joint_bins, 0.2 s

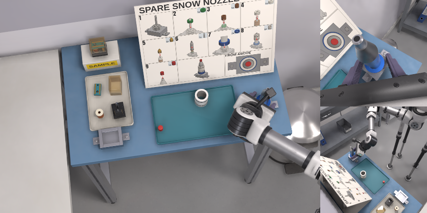R joints 83 97 -94 121 -129 85 95, 717 -276 914, 42 -54 -73, -79 -62 0, 57. Torso joints 597. Camera 218 137 2465, 35 -6 -94, -28 -96 -4

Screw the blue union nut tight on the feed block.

152 127 129 135 133 80 72 132 128
